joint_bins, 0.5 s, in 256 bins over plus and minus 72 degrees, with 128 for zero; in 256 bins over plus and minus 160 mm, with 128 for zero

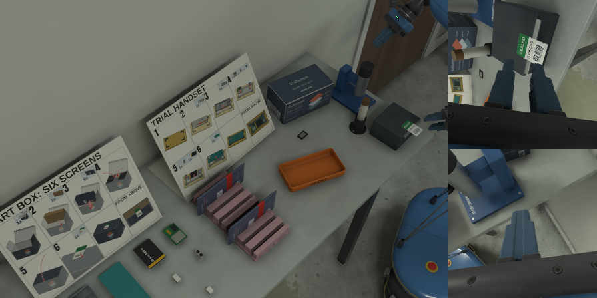R joints 17 11 100 39 -90 121, 580 -218 156, 45 52 -72, 76 -65 1, 0. L joints -49 -35 139 -22 -67 122, 320 63 147, 65 -21 -73, -70 23 -68, 23. Torso joints 725. Base. Camera 429 1315 1390, 27 -55 -79, -89 -45 0

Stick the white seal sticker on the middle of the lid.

128 128 128 128 128 128 6 132 128 115 129 142 130 55 128 128 128 128
